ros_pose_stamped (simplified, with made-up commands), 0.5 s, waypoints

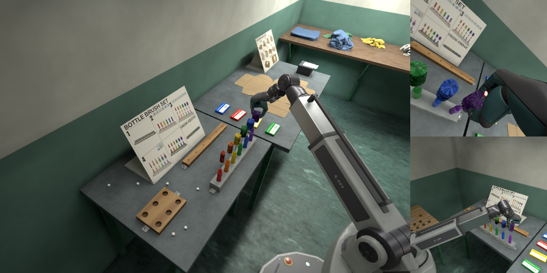R 647 -344 213, -4 0 -100, 99 -12 -4, 13, tips 15 22 122, 16 66 123, 7 32 70, -8 28 64, -17 31 56. Base. Camera 353 583 874, 39 -64 -66, -82 -57 6
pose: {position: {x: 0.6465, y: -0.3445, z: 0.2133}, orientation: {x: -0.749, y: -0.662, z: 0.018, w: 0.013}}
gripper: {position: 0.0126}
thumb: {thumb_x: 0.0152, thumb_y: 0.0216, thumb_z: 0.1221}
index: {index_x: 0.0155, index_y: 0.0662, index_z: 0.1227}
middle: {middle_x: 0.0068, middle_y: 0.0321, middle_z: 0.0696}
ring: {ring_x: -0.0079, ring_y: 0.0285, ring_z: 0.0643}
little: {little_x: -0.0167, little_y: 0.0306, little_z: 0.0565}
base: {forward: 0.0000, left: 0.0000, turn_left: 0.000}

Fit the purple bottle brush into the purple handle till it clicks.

pose: {position: {x: 0.6457, y: -0.3447, z: 0.1972}, orientation: {x: -0.749, y: -0.662, z: 0.018, w: 0.013}}
gripper: {position: 0.0000}
thumb: {thumb_x: 0.0215, thumb_y: 0.0616, thumb_z: 0.1041}
index: {index_x: 0.0229, index_y: 0.0265, index_z: 0.1058}
middle: {middle_x: 0.0068, middle_y: 0.0320, middle_z: 0.0693}
ring: {ring_x: -0.0086, ring_y: 0.0291, ring_z: 0.0625}
little: {little_x: -0.0166, little_y: 0.0308, little_z: 0.0578}
base: {forward: -0.0001, left: 0.0001, turn_left: 0.000}
